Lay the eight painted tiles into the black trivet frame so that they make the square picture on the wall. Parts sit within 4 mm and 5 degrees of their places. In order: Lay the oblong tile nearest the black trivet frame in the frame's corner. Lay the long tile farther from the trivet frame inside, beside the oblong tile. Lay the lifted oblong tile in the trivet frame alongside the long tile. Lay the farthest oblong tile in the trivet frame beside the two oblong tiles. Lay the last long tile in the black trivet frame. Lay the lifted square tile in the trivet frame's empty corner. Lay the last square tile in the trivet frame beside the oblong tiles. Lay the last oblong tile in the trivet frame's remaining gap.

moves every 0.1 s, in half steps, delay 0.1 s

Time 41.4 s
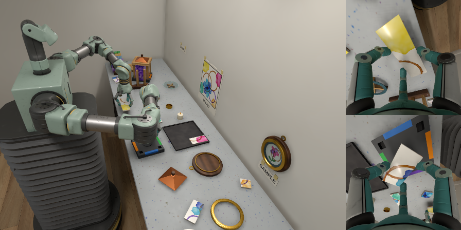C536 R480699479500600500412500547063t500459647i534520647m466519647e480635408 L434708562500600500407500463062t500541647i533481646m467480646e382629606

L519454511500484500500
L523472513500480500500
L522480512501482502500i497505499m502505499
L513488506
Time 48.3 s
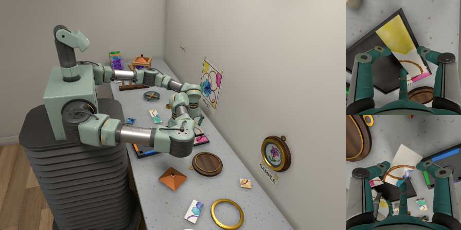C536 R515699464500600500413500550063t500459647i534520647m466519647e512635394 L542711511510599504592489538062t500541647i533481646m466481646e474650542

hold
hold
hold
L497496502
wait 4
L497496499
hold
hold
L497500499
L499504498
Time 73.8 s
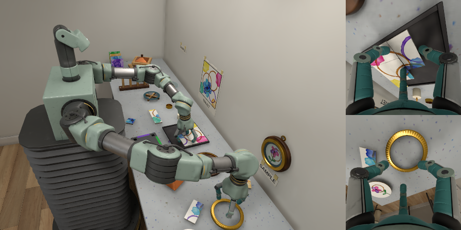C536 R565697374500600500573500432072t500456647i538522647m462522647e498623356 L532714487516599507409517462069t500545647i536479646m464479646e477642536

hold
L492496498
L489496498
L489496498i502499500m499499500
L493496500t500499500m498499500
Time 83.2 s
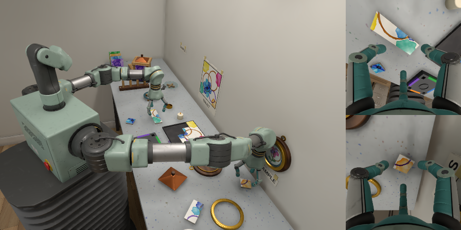C536 R598706417500600500598500481072t500456647i538522647m462522647e541630377 L484700534501600500600499501085t500551647i543475646m456475647e413641523

L486514526500452500500
L487524521502460499500
L492530513500474500500
L493528507500486500500
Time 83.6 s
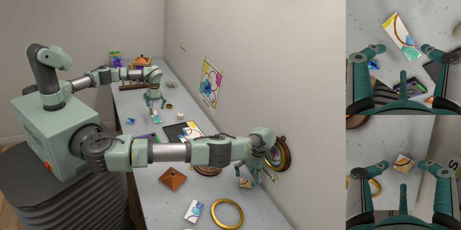C536 R598706417500600500598500481072t500456647i538522647m462522647e541630377 L482703539500600500595500532085t500551647i543475646m456475647e412643523

L495518503500494500500
hold
hold
hold
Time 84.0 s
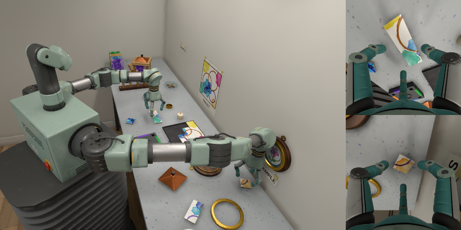C536 R598706417500600500598500481072t500456647i538522647m462522647e541630377 L481707540500600500592500538085t500551647i543475646m456475647e412646523

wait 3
R496514498500498500500 L497514499500504500500
R496532498 L497530502500506500500
R496550498500496500500 L497548502500506500500
R496552498 L498552504500504500500
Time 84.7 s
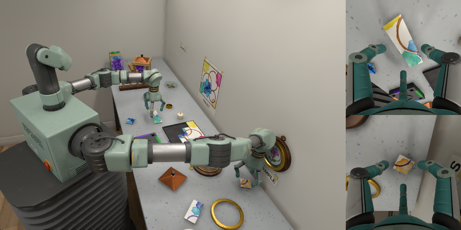C536 R598708416500600500598500482072t500456647i538522647m462522647e541632378 L481709540500600500593500537085t500551647i543475646m456475647e413647522

R496546498 L498546501
R496534498 L497536499
R496518498 L496520498
R494506499 Le509518492
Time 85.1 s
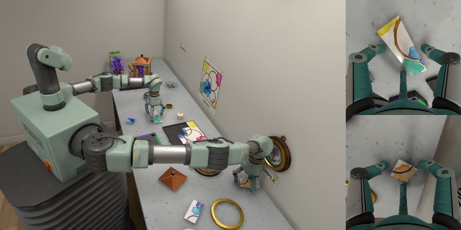C536 R599717416500600500599500483072t500456647i538522647m462522647e541637380 L482717541500600500594500535085t500551647i543475646m456475647e414651521

hold
Rt500505499i496498500m504498500 Lt500496500i496502500m504502500
Rt500513499i490494500m510494500 Lt500488500i490506500m511506500
Ri490494500 Lt500488500i490506500
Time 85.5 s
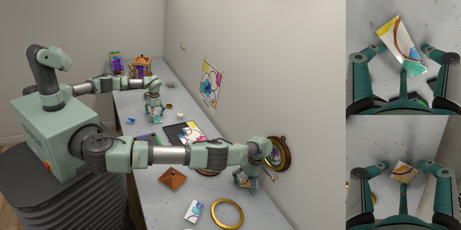C536 R599718416500600500599500483071t500457647i538522647m462522647e541638380 L481718541500600500594500535084t500550647i543475646m456475646e414653520

Rt500512500i489494500m510494500 Lt500488500i490506500m510506500
Rt500510500i489494500m511494500 Lt500500499i490506500m510506500
Rt500501500i496498499m504498499 Lt500497499i498502500m502502500
Rt500502498i493496497m508496497 Lt500493498i496504499m505504499
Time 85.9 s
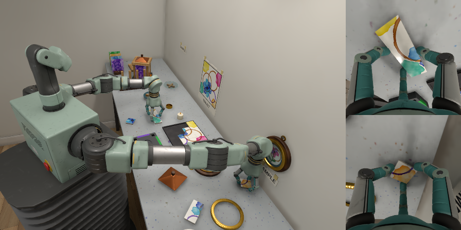C536 R599718416501600500599499483050t500470647i530517648m469517647e541638380 L482718541500600500594500535064t500541647i533480647m465480647e414653520

L497502499t500490498i499503499m503502499
Rm507497498 Lt500490498i497504499m504504499
Ri493497498 Lt500492499i497505499
Ri493498498 Li497506499m503506499
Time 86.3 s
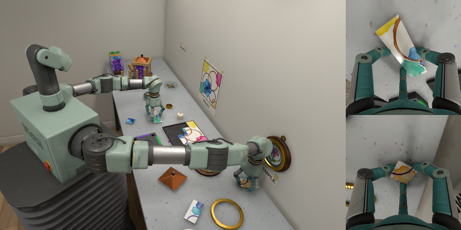C536 R599718416501600500599499483050t500469646i530516646m469517646e541638380 L482718541500600500594500535061t500540647i532480646m467480646e414653520

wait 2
R494484499 L496484501
R494464499 L496464501
R491430501m507497498 L496432498500502500500
R484404506500504500500 L496410493
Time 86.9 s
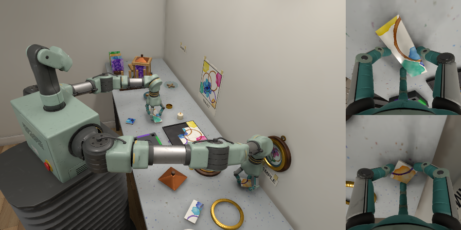C536 R599715416500600500599500483050t500469646i530517646m469517646e541637380 L482715541500600500594500535061t500541647i532480646m467481646e414652521

R461402521500518500500 L495406482499508498500i499506499m502506499
R437420539500532500500 L494420473502512499500
R417450553500542500500 L495444460500518500500
R413472558500544500500 L498466453500522500500
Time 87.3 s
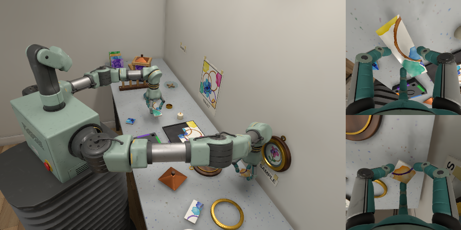C536 R593701421500600500596500472050t500469646i530517646m469517646e541627375 L481701538500600500595500530061t500541647i532481646m467481646e412644523

R419484556500542500500 L499482455500520500500
R428490550501538502500 L497488463500516500500
R437490542501532502500 L496492476500510500500
R446492534501526502500
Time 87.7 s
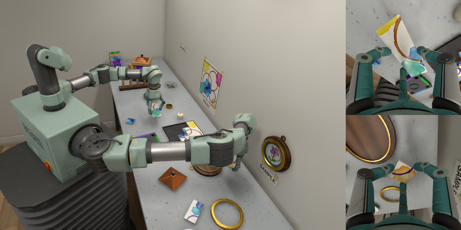C536 R580699430500600500587500451050t500469646i530517646m469517646e540623373 L481698531500600501598500520061t500541647i532481646m467481646e411641524

R457492526500520500500
R468494521500516500500
R480494513
hold
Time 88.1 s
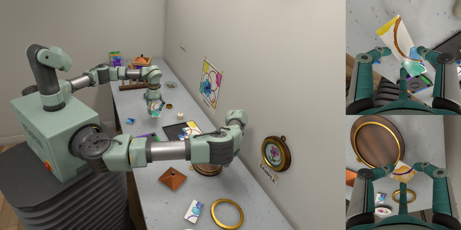C536 R573698435500600500580500440050t500469646i530517646m469517646e540622373 L481698530500600500598500518061t500541647i532481646m467481646e410641524

hold
Rm508498498
hold
Ri492498498 B500500499
B501501492
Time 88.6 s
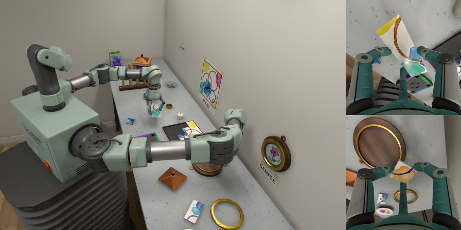C536 R573698435500600500580500440050t500469646i530517646m470517646e540622374 L481698530500600500598500518061t500541647i532481646m467481646e410641524

B503503479
B505505463
B508506449
B509507438
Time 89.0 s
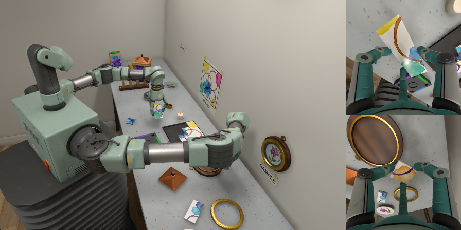C536 R574698428500600500577500436050t500470646i530517646m470517646e539622368 L488698528500600500599500513061t500541647i532481646m467481646e417641525

Ri492499498 B511508428
B511509422
B512509420
B512509421
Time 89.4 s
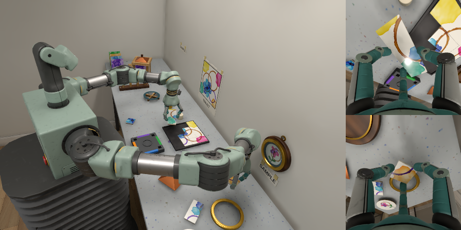C536 R577698400500600500563500422050t500470646i530517646m469517646e531622348 L511698514500600500600500494061t500541647i532481646m467481646e440641525

B511508426
B510508433
Rm508498498 B508506445
B506505458
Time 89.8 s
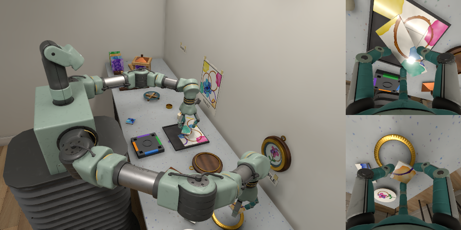C536 R573698370500600500546500411050t500470646i529517646m469517646e518622328 L532698495500600500597500474061t500541647i532481646m467481646e465641520

B504503473
hold
hold
hold
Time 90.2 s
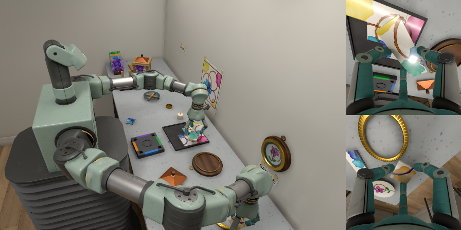C536 R570698357500600500538500408050t500470646i529517646m469517646e511622320 L540698486500600500594500466061t500541647i532481646m467481646e476641516

hold
hold
R491496518i493498498 L489498512503510501500
R481496539 L477500527504522502500
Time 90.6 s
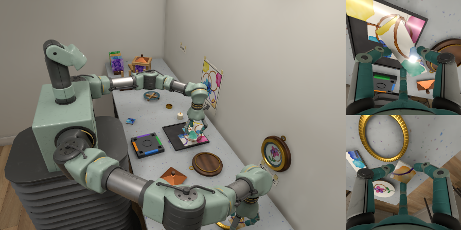C536 R570698357500600500538500408050t500470646i529517646m469517646e511622321 L540698486500600500594500466061t500541647i532481646m467481646e475641516

R465496574 L458500549504540502500
R453494599 L446502567505556504500
R444494619 L435504579505568504500
R442496625 L432506586506572506500
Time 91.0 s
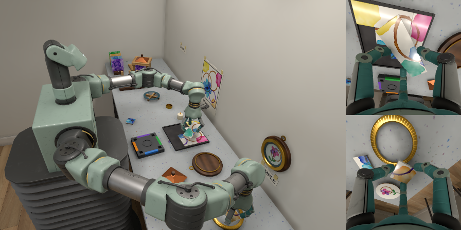C536 R566698367500600500538500408050t500470646i530517646m469517646e512622323 L535699492499600503586502449061t500541647i532481646m467481646e471640523

R445498623i492498498m509498498 L433504583504570507500
R447498615 L438506577504566507500
R452496601 L447516564503556508500
R457496591m508498498 L457528550504546507500
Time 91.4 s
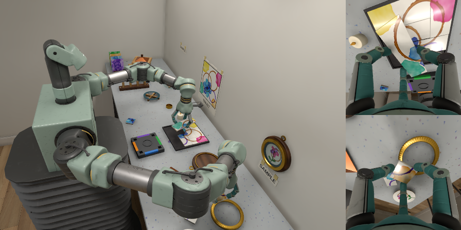C536 R557698387500600500538500408050t500470646i530517646m470518646e516621332 L524700507498600506558506419061t500541647i532481646m467481646e462637534

R463496575 L470538534503532505500
R470498563 L480544520504520502500
R477498549 L491540511
R483498535 L495532503
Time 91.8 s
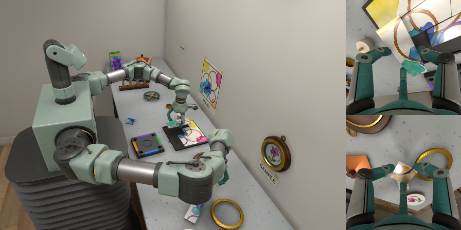C536 R551698401500600500538500408050t500470646i530517646m470518646e519621341 L519706514497600509539510408061t500541647i532481646m467481646e457638539

R489498519 L497516499501500502500
R492496510
L497500499500500500500
R497496499t500502499
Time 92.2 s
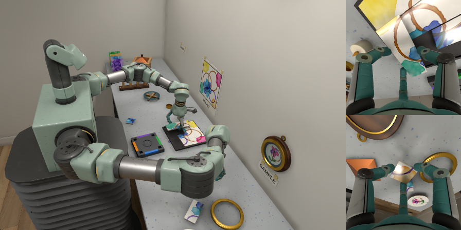C536 R549698406500600500538500408050t500470646i530517646m470518646e520621344 L518711515496599510537511408061t500541647i532481646m467481646e457641538

hold
L497496499
hold
hold
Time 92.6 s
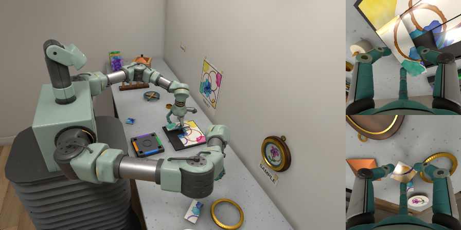C536 R549698407500600500538500408050t500470645i530517646m470518646e520621344 L518711515496599510537510408061t500541647i532481646m467481646e457641539

hold
Rt500501500
R498498497 L498496497
R499498496
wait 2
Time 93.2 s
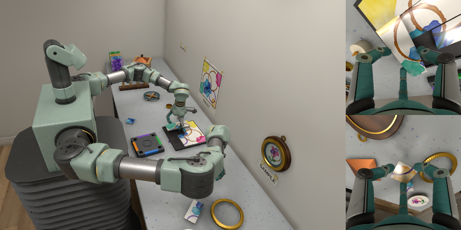C536 R549698406500600500538500408050t500469646i530517646m470518646e520621344 L518711514496599510537510408061t500541647i532481646m467481646e457641539

R497498499 L499498498
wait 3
L497496499
hold
Lt500491498m501505499
hold
L493498507
L487502513498498501500
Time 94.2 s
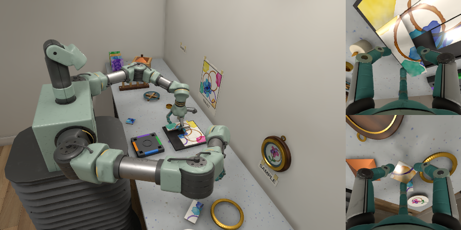C536 R549698406500600500538500408050t500469646i530517646m470518646e520621344 L518711514496599510537510408061t500541647i532481646m467481646e457641538

L486506514
L491510508e496518501
L495514503
L498518501
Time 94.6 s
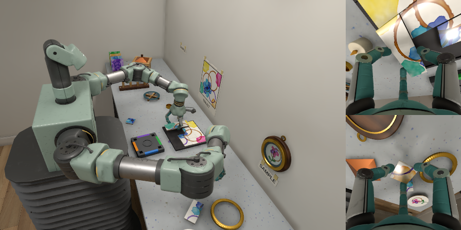C536 R549698406500600500538500408050t500469646i530517646m470518646e520621344 L517712516496600509538510408061t500541647i532481646m467481646e455642540

L499516498
L502508499t500493499i499504500m501504500
L502500499t500497500i500502500m500502500
L500498500t500501500i501500500m499500500
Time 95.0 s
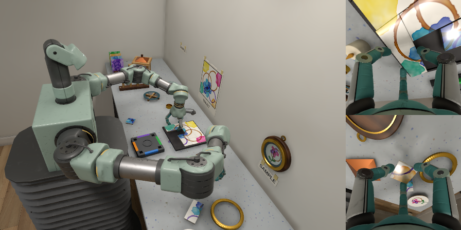C536 R549698406500600500538500408050t500469646i530517646m470518646e520621344 L517715516496600509538510408062t500541647i532481646m467481646e455644539

Lt500502500i502499500m498499500
Lt500503500i504499500m497498500
Lt500503500i504499500
hold
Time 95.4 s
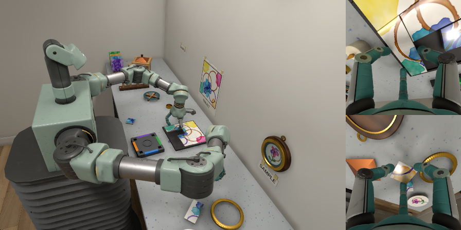C536 R549698406500600500538500408050t500469646i530517646m470518646e520621344 L517715517496600509538510408066t500543647i534480646m465479646e455644539

Lt500503500
hold
L497498499
L497496502
L496496505
hold
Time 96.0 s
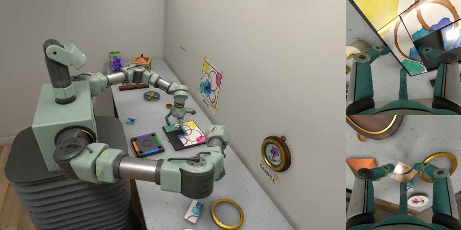C536 R549698406500600500538500408050t500469646i530517646m470518646e520621344 L517715517496600509538510408070t500546647i536479646m464479646e455644539

L495496503t500499500i501499500m499500500
Lt500498500
L497496499i502499500
L499496496m499499500
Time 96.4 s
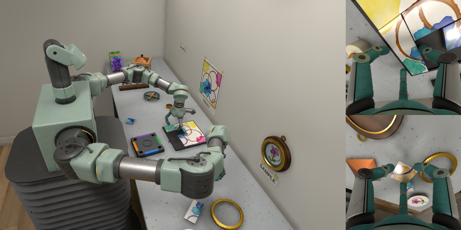C536 R549698406500600500538500408050t500469646i530517646m470518646e520621344 L517715517496600509538510408071t500545647i537479646m463479646e455644540

hold
hold
hold
R491498516497500499500 L499498498
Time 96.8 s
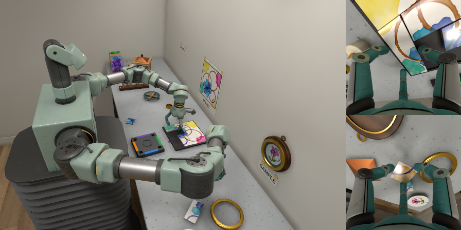C536 R549698406500600500538500408050t500469646i530517646m470518646e520621344 L517715517496600509538510408071t500544647i538478646m463478646e455644539

R483498535495500496500
R468500567492500496500 L499498498
R455500592492500496500 L499494498
R447500612491500497500 L499480498
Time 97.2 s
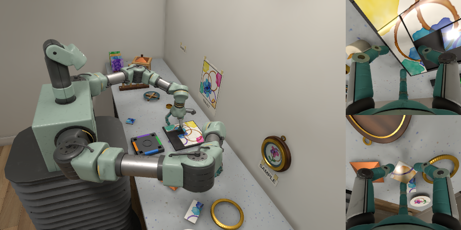C536 R547698413502600497538497408050t500469646i530517646m470518646e521620349 L517715517496600509538510408071t500544647i538478646m463478646e455644539

R442500623491500497500 L494460499499498498500
R443500627492500496500 L479432502499492498500
R441502628493500497500 L457418504498484497500
R442502625493500497500 L422428509499470496500
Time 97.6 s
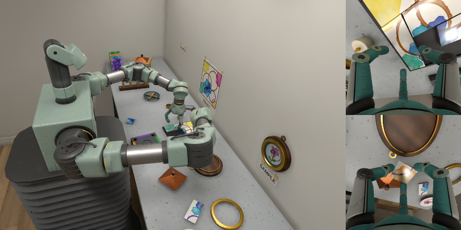C536 R538699433503600492538491408050t500469646i530517646m470518646e523620368 L516708517496600508540509409072t500544647i538478646m463478646e454641540

R442502625493500497500 L391454513498458494500
R440500624492500496500m509498498 L369480515497448495500
R442500623492500496500 L362494517497444495500
R447502615492500496500 L362498517495444496500
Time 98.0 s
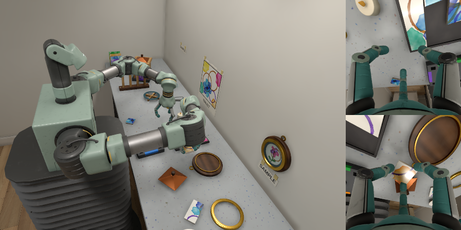C536 R529699455505599487538486408050t500469646i530517646m470518646e520621391 L498700519498600506561506421072t500544647i538478646m463478646e441637549

R452504604492500496500 L364498516498444497500
R459512590 L363498514496446498500
R463520575495498496500 L366498512496446498500
R473532554 L374498512495450496500
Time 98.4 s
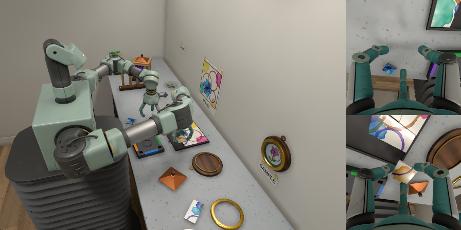C536 R521701472507598483538481409050t500469646i530517646m470518646e511623413 L476701523499600504583503444072t500544647i538478646m463478646e420639558

R480540535 L383498513496454498500
R491538518499500498500 L397500511496460498500
R496532508 L410506509494464499500
R498520501 L430514506496470498500
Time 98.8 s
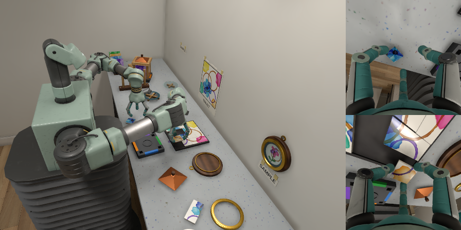C536 R518707479508598481538479410050t500469646i530517646m470518646e505628422 L456701525500600501595500468072t500544647i538478646m463478646e398639560

L446522505497478499500
L465526502500486500500
L479526502
R499496496 L490518499
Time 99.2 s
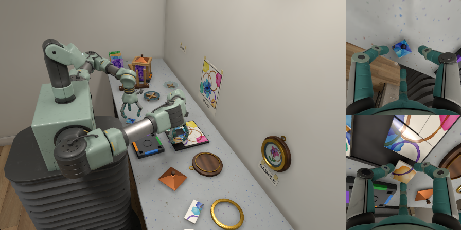C536 R518710479508598481538479410050t500469646i530517646m470518646e504631423 L448705527501600500598499481072t500544647i538478646m463478646e386638560

L496508498
hold
hold
L499498498500500500500
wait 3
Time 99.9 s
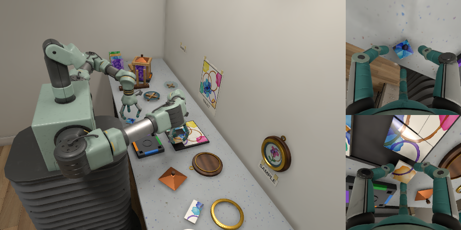C536 R518709479508598481538479410050t500469646i530517646m470518646e504630423 L447707527501600500598499481072t500544647i538478646m463478646e385638559

L499496496
hold
hold
R499498496
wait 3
R498496497
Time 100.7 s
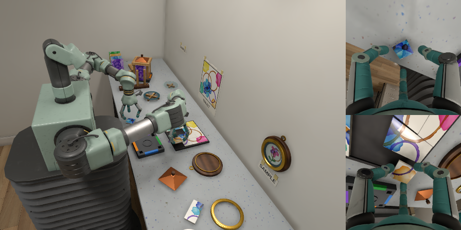C536 R518709479508598481538479410050t500469646i530517646m470518646e504631423 L447707526501600500598499481072t500544647i538478646m463478646e385638560

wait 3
R507504488500502500500
R513510484497502499500i493499499 L499500498
R515514483 L499514498500502500500
R508512490i492498499 L499530498501504502500
R499514496 L498544497501506502500
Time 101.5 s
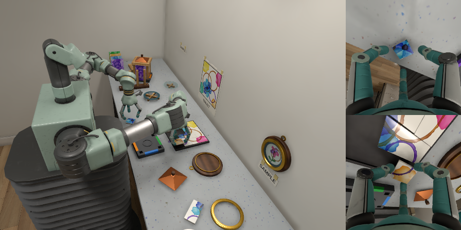C536 R520711477508598480537478410051t500469646i530517646m470518646e505632422 L447708527501600500598499481072t500544647i538478646m463478646e385638560

R498518497 L498548497
R499514498i492498498 L498542497500504500500
R501506497 L498534497
Ri492499498m508498498 L498520497
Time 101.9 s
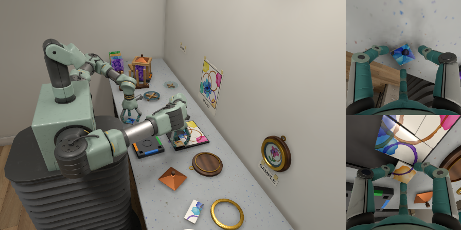C536 R520714477508598479537478410050t500469646i530517647m470518646e504634423 L447715526500600500598500478072t500544647i538478646m463478646e387641560

L499508498500500500500
hold
Ri494499499m506498499 Lt500495500i497502501m503502501
Rt500501500i498500500m502499500 Lt500487500i490506501m510506501
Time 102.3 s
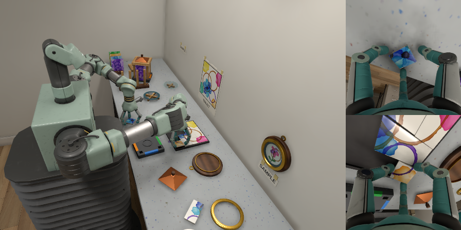C536 R520714477508598480537478410050t500469646i530517646m470518646e504634423 L447718526500600500597500478071t500544647i538478646m463478646e387641559

Rt500499500i501500500m500501500
Rt500498500i502501500m499501500 Lt500487500i489506500m511506500
Rt500496500i503502500m498502500 Lt500494500i489506500m511507500
Rt500496500i504502500m497502500 Lt500498499i497502499m503502499
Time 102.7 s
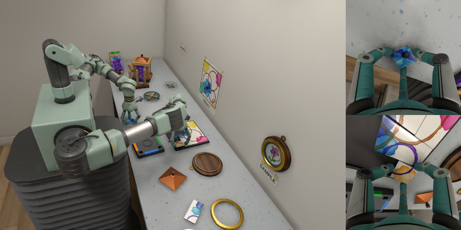C536 R520714477508598480537478410054t500468646i531518646m468518647e504634423 L447718527499600500598501478052t500531647i531482647m470482647e387641560

Ri503502500 Lt500496497i493504497m507504497
Rt500497500m500500499 Lt500494497i492504496m508505496
hold
R499498496 Lt500495499i492504498m508504498
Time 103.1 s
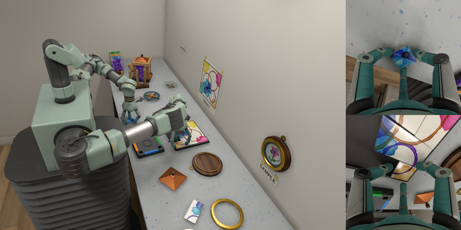C536 R520714477508598480537478410059t500466645i534520646m466520646e504634423 L447718527499600500598501478050t500530646i530483646m470483646e388642560

R502498492
Rt500498500
R502498489t500498501
R502498489
